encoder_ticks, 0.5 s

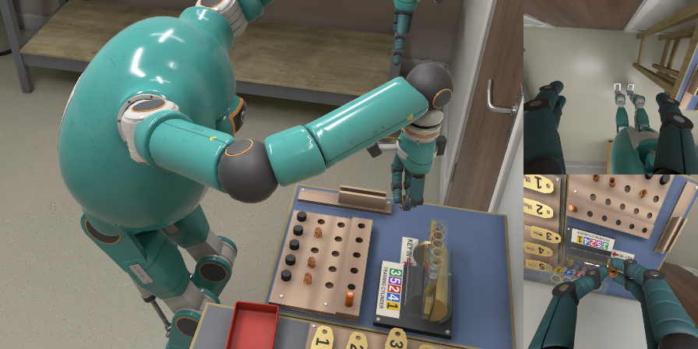R joints 124 72 -77 80 109 -105 -70, 545 -272 175, -1 3 -100, -31 95 3, 2, tips 0 -11 145, 12 8 146, -12 9 147. L joints 129 72 -75 91 -67 106 -38, 495 223 204, 0 0 -100, 0 -100 0, 126, tips 0 75 145, 12 -74 147, -12 -74 147. Torso joints 416. Base. Camera 492 -1180 974, -17 74 -65, 98 22 0
3458,2864,1177,2958,3285,858,1256,2,0,-11,145,12,8,146,-12,9,147,3517,2866,1191,3086,1289,3257,1613,126,0,75,145,12,-74,147,-12,-74,147,416,0,0,2048

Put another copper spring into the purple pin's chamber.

3437,2771,1169,2704,3219,849,1080,0,0,-5,142,12,3,145,-12,3,144,3515,2866,1190,3086,1289,3256,1613,126,0,75,145,12,-74,147,-12,-74,147,416,0,0,2048
